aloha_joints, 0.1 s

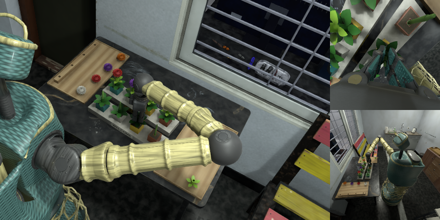R joints 129 58 49 135 99 72 -40, 519 -238 121, 0 0 -100, -95 -32 0, 11. Torso joints 533. Base. Camera -382 -664 1428, 60 20 -77, 48 -86 15
[2.248, 1.018, 0.848, 2.361, 1.730, 1.249, -0.706, 0.10, 0.533, 0.000, 0.000, 0.000]

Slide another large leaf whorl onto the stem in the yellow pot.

[2.228, 1.014, 0.834, 2.362, 1.700, 1.229, -0.697, 0.06, 0.533, 0.000, 0.000, 0.000]
